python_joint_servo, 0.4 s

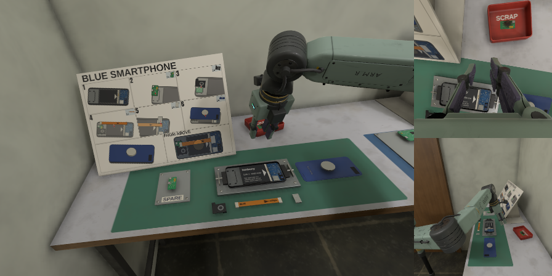R joints 23 109 -80 99 -89 86 62, 744 263 83, 35 10 -93, 26 -97 0, 30. Torso joints 537. Camera 249 354 443, 79 10 -60, 5 -99 -11
arm.servo_j([0.408, 1.906, -1.401, 1.719, -1.545, 1.505, 1.090])
arm.gripper.move(0.030)
torso.move(0.537)

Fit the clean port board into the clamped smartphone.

arm.servo_j([0.207, 1.948, -1.426, 1.724, -1.520, 1.571, 1.342])
